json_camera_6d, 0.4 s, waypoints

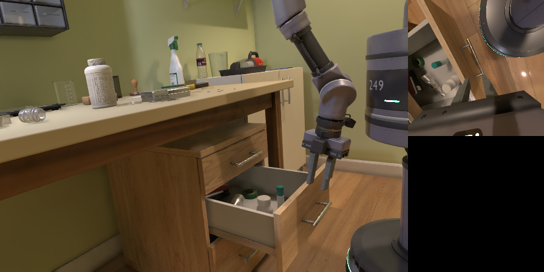R 325 133 789, -5 95 32, 64 28 -72, 32. Camera 504, -11 -97 -21
{"arm": {"position": [0.325, 0.133, 0.789], "rotation": [0.768, -0.163, 0.619, 0.638, 0.276, -0.719], "gripper": 0.032}}

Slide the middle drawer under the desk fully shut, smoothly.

{"arm": {"position": [0.340, 0.201, 0.799], "rotation": [0.638, -0.231, 0.735, 0.770, 0.223, -0.598], "gripper": 0.032}}
